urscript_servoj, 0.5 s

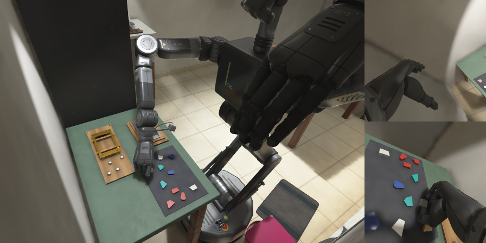R joints 96 20 -128 92 -110 17 -147, 481 6 3, 1 3 -100, 53 84 3, 15, tips 17 26 106, 17 68 107, 6 44 74, -10 40 66, -22 39 60. L joints -17 138 45 59 122 -87 6, 456 401 577, 0 0 -100, -100 0 0, 96, tips 15 12 123, 21 -106 124, 4 -106 125, -13 -107 122, -28 -104 102. Torso joints 339. Base. Camera 689 528 756, -43 -63 -65, -85 52 6
servoj([1.6738, 0.3419, -2.2338, 1.6036, -1.9273, 0.2938, -2.5629]) # right
rq_move(216) # right
set_thumb([0.017, 0.026, 0.106]) # right
set_index([0.017, 0.068, 0.107]) # right
set_middle([0.006, 0.044, 0.074]) # right
set_ring([-0.010, 0.040, 0.066]) # right
set_little([-0.022, 0.039, 0.060]) # right
servoj([-0.3023, 2.4141, 0.7850, 1.0283, 2.1270, -1.5258, 0.1109]) # left
rq_move(0) # left
set_thumb([0.015, 0.012, 0.123]) # left
set_index([0.021, -0.106, 0.124]) # left
set_middle([0.004, -0.106, 0.125]) # left
set_ring([-0.013, -0.107, 0.122]) # left
set_little([-0.028, -0.104, 0.102]) # left
set_torso([0.339])
set_base([0.000, 0.000, 0.0000])

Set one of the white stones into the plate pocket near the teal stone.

rq_move(238) # right
set_thumb([0.017, 0.030, 0.106]) # right
set_index([0.017, 0.062, 0.107]) # right
set_little([-0.021, 0.039, 0.059]) # right
set_base([0.000, 0.000, -0.0001])
